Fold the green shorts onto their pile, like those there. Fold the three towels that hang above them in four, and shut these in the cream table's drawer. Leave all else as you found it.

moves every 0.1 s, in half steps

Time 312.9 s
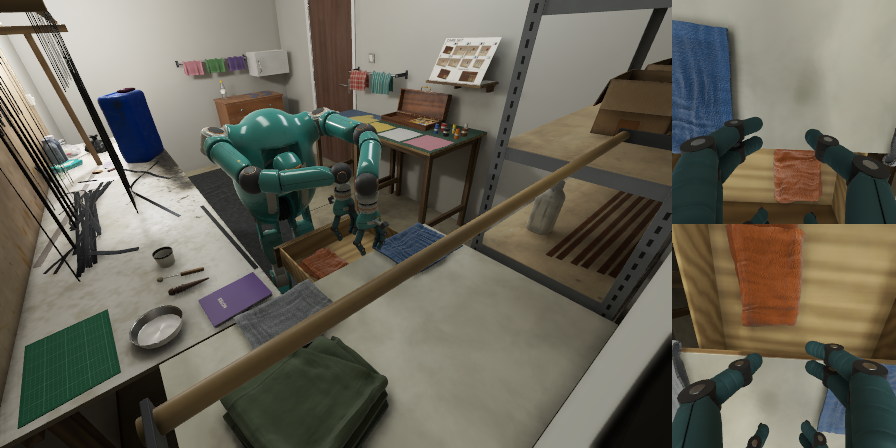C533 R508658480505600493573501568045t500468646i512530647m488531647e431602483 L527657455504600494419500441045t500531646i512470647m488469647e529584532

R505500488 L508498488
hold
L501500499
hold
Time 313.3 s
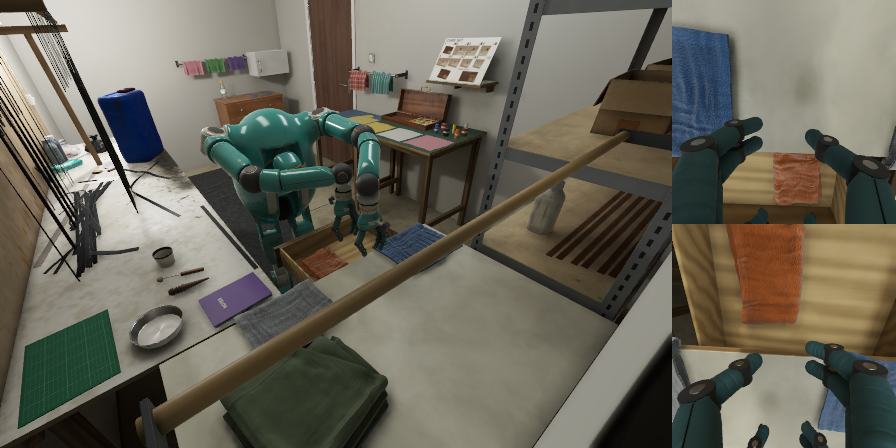C533 R509658480505600493573501568045t500468646i512530647m488531647e431601483 L528657454504600493419500441045t500531646i512470647m488469647e528585531

R499500499
B501502500
B502507500
B502513500
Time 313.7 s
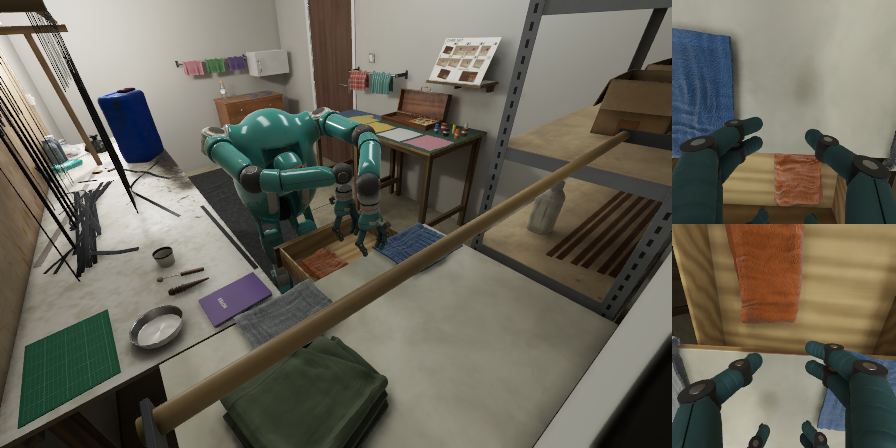C533 R510657480505600493573501568045t500468646i512530647m488531647e432601483 L529657454505600493419500441045t500531646i512470647m488469647e529585531

L504502501500500500500 B503518500
L503500503 B504523500
B505526500
B506530500
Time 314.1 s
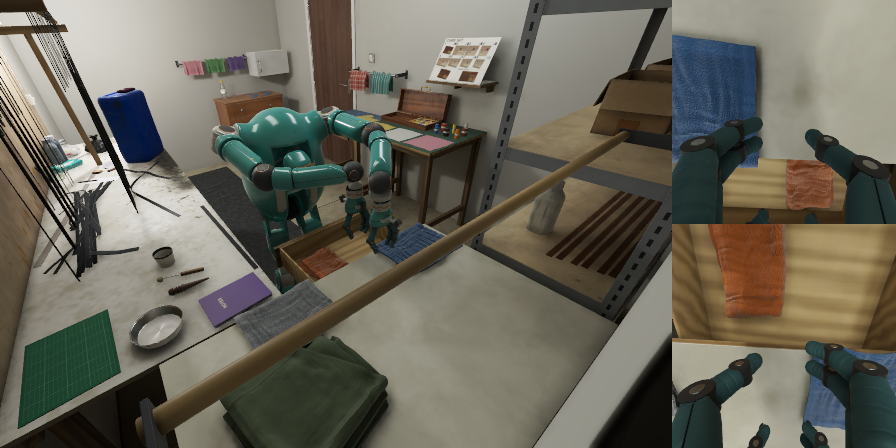C533 R520657483505600493573501568045t500468646i512530647m488531647e441601486 L539657457505600493419500441045t500531646i512470647m488469647e538585534

B507533500
B507535500
B507536500
B507537500
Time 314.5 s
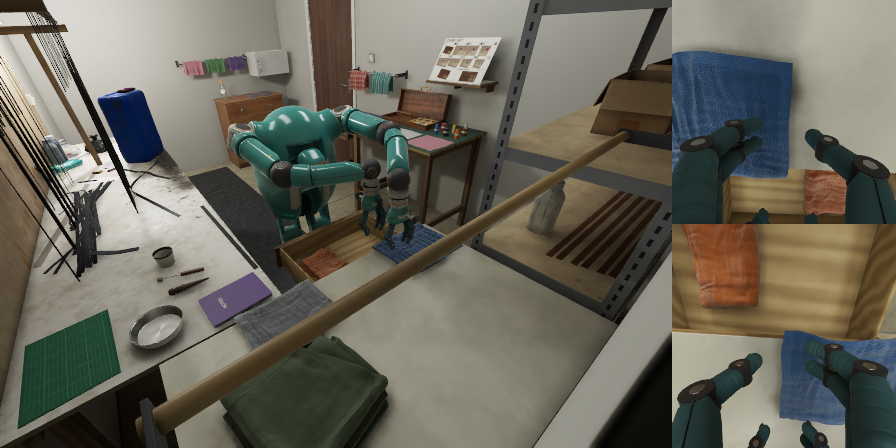C533 R535658487505600493573501568045t500468646i512530647m488531647e456601491 L554657462505600493419500441045t500531646i512470647m488469647e552585539

B507537500
B507536500
B507534500
B507532501
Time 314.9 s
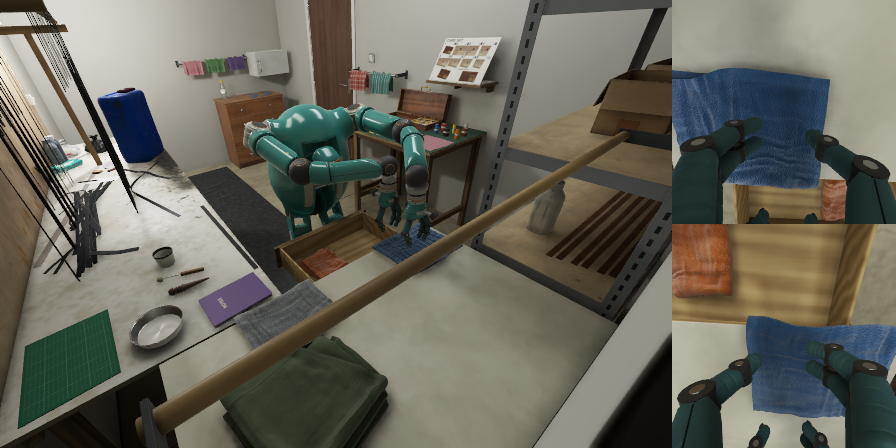C533 R551658492505600493573501568045t500468646i512530647m488531647e471601495 L570657466505600493419500441045t500531646i512470647m488469647e568585543

B506529501
B505526500
B504521500
B503517500
